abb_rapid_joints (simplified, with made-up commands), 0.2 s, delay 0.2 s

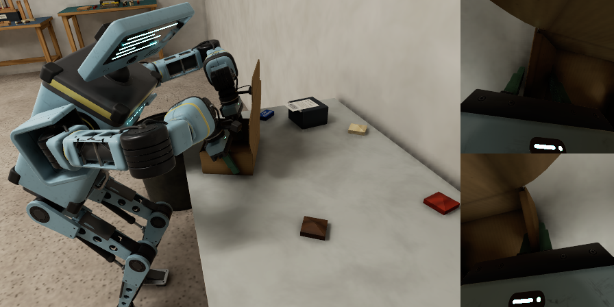R joints 141 30 -102 120 72 -81 95, 516 -95 823, 44 -2 -90, -4 -100 0, 9. L joints 138 38 -96 117 83 -81 77, 515 130 833, 27 -4 -96, -5 -100 3, 50. Torso joints 256. Base. Camera 647 -956 1396, -14 85 -51, 99 12 -7
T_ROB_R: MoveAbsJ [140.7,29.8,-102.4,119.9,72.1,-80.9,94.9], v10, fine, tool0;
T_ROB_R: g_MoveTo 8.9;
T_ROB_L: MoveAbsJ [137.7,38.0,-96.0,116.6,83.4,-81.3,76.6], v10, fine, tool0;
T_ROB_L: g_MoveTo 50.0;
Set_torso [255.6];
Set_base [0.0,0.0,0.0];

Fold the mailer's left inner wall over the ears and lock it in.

T_ROB_R: MoveAbsJ [140.3,29.6,-103.3,120.8,69.6,-80.6,96.6], v20, fine, tool0;
T_ROB_R: g_MoveTo 0.0;
T_ROB_L: MoveAbsJ [136.8,38.0,-96.5,113.9,86.6,-83.3,73.8], v60, fine, tool0;
T_ROB_L: g_MoveTo 39.2;
Set_base [-0.1,0.1,0.0];
